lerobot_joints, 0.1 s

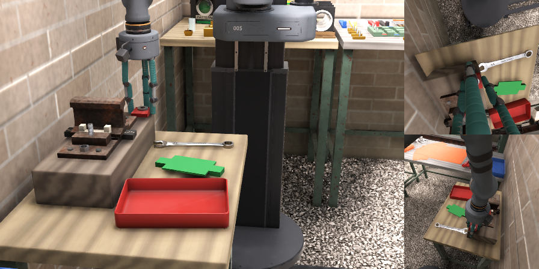R joints -7 69 42 122 -6 19 85, 363 -259 101, -1 0 -100, -50 87 1, 52. Torso joints 804. Base. Camera 1583 81 521, -92 -14 -37, -14 99 -1
{"j1.pos": -7.0, "j2.pos": 68.8, "j3.pos": 42.1, "j4.pos": 122.0, "j5.pos": -6.4, "j6.pos": 19.0, "j7.pos": 85.1, "grip.pos": 40, "t1.pos": 804.4, "forward.pos": 0.0, "left.pos": 0.0, "turn_left.pos": 0.0}

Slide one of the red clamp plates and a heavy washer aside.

{"j1.pos": -7.2, "j2.pos": 69.0, "j3.pos": 43.5, "j4.pos": 121.7, "j5.pos": -5.9, "j6.pos": 17.5, "j7.pos": 85.2, "grip.pos": 33, "t1.pos": 804.5, "forward.pos": 0.0, "left.pos": 0.0, "turn_left.pos": 0.0}
